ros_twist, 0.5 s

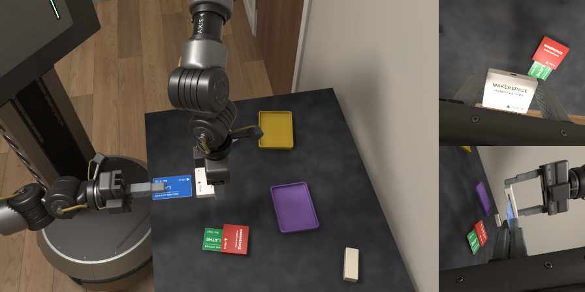R 481 -37 130, 75 66 0, 0 0 100, 0. L 575 54 137, 1 0 -100, 66 -75 1, 69. Camera 894 -315 955, -37 44 -82, 80 60 -4

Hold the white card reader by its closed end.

right_twist: {linear: {x: 0.012, y: 0.014, z: 0.000}, angular: {x: -0.01, y: -0.01, z: 0.00}}
right_gripper: {position: 0.000}
left_twist: {linear: {x: 0.000, y: 0.000, z: 0.000}, angular: {x: 0.00, y: 0.00, z: 0.00}}
left_gripper: {position: 0.060}
